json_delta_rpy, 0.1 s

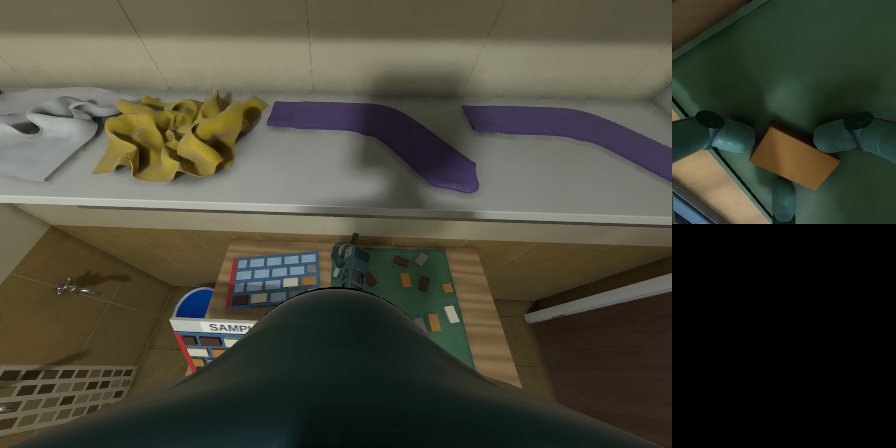R 455 -31 11, 0 0 -100, -86 -51 0, 47, tips 0 -31 136, 28 16 136, -28 16 136. Base. Head 0 57. Camera 100 0 892, 54 0 -84, 0 -100 0

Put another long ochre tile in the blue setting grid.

{"arm": {"grip": 0.27, "thumb": {"thumb_x": 0.0, "thumb_y": 2.1, "thumb_z": -0.1}, "index": {"index_x": -2.0, "index_y": -1.0, "index_z": 0.0}, "middle": {"middle_x": 2.0, "middle_y": -1.0, "middle_z": 0.0}}}
